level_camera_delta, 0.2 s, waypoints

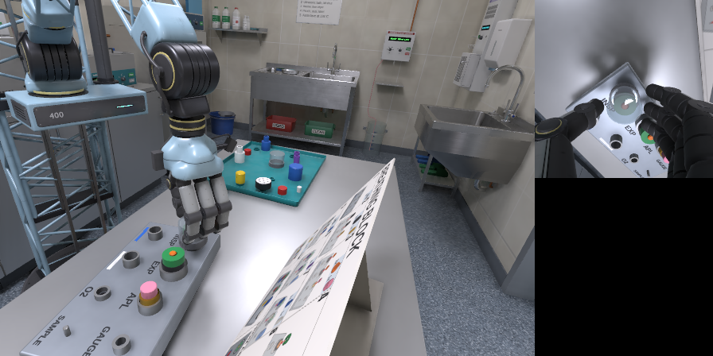R -127 338 496, 0 100 -1, 64 0 -76, 61, tips 0 -43 176, 30 41 178, 0 41 178, -30 41 178. Base. Camera 439, 3 43 90, 100 -6 0

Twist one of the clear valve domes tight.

R500500499501448500501t500500500i500500500r500499500 B500500500
